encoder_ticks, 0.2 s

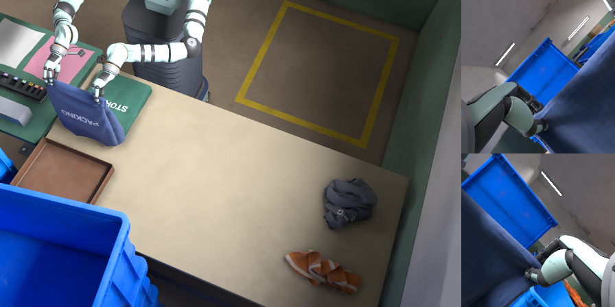R joints 61 26 -27 84 26 -77 66, 698 -129 1148, 58 0 -81, 81 -2 58, 2, tips 15 24 104, 18 40 105, 4 38 105. L joints 76 33 -53 80 33 -73 86, 701 76 1150, 58 -1 -81, -81 1 -58, 5, tips 7 -21 104, 18 -37 104, 3 -40 107. Torso joints 306. Base. Camera 1507 864 2671, -46 -13 -88, -36 93 5
2747,2345,1742,3003,2339,1176,2793,2,15,24,104,18,40,105,4,38,105,2915,2429,1442,2954,2428,1214,3027,5,7,-21,104,18,-37,104,3,-40,107,306,0,0,2048

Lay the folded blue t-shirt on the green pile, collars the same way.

2706,2347,1751,3082,2360,1107,2811,0,16,54,91,15,20,93,4,28,99,2883,2449,1448,3039,2450,1144,3057,0,16,-51,92,15,-19,93,5,-28,99,305,0,0,2048
